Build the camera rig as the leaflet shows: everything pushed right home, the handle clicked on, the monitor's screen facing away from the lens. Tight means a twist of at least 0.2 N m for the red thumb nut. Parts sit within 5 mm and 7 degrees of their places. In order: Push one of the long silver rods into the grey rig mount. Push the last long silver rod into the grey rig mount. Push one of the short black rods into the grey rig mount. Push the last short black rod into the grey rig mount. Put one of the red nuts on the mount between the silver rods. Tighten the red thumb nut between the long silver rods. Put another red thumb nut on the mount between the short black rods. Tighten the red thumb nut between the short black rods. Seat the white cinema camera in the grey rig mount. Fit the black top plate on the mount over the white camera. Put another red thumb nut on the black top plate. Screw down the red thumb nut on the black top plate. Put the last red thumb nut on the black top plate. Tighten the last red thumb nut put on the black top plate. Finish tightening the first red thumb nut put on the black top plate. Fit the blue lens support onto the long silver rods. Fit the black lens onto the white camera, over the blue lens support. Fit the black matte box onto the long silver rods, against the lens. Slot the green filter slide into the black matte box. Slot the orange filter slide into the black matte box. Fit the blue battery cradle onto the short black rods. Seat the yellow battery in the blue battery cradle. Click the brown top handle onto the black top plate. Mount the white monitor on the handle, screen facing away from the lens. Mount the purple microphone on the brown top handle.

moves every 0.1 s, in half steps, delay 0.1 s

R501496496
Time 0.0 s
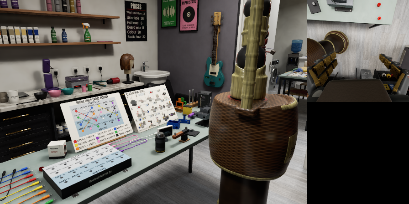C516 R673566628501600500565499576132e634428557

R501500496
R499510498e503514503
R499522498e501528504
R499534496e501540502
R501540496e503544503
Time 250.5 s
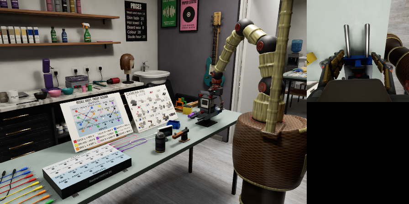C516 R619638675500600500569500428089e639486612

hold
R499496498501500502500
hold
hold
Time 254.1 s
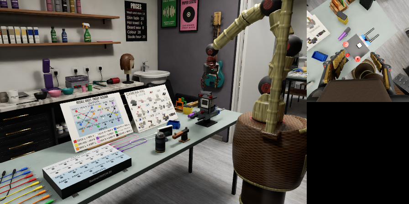C516 R597586645507594534598487515084e651462559

R439498416508460483500
R439498416507462481500
R437498416509462479500
R436498414509462479500
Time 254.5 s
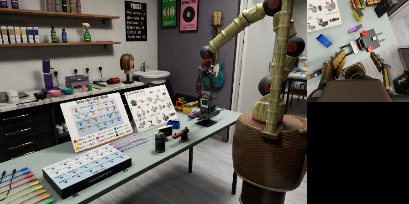C516 R582586626509589544586471541084e651462555

R438500414508464477500
R439498416508464477500
R437498416507464475500
R436498414507466473500
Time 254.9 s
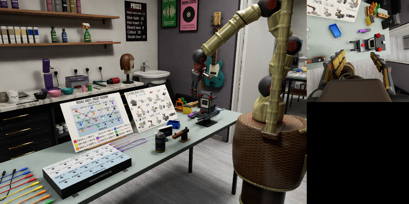C516 R568586607510584554565453560084e643463554

R436498414507466473500
R436498414507466473500
R439498416506468471500
R439498416508468469500
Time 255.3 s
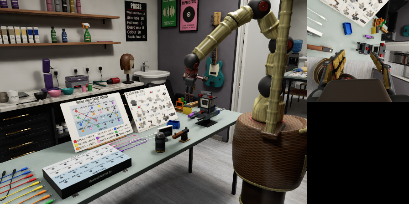C516 R554586588511577563536438570084e628466549

R438500414508468469500
R438500414508470469500
R439502416508472469500
R442514421507472467500
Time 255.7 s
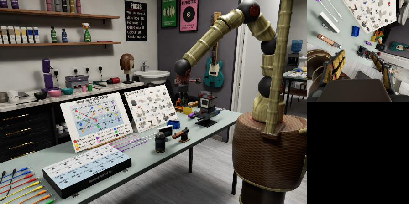C516 R540586569513569571503428570084e612472540

R446528428507472465500
R452546433507474465500
R455560438507474465500
R459572443509474464500
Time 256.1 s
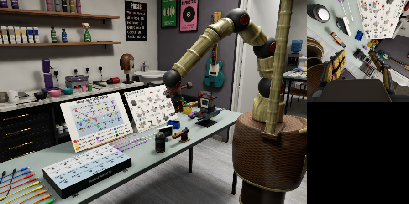C516 R527592552515561577470428563084e595484527

R459578445509474464500
R459580445506476463500
R459580445506478463500
R459580445506478463500
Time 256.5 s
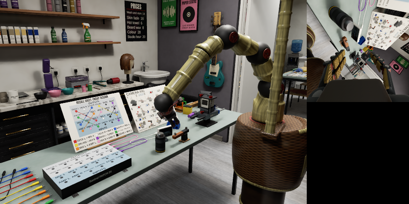C516 R516611538516551585437440548084e576509512

R461580444507478460500
R461578444507480460500
R462580448506482461500
R467574464506484461500
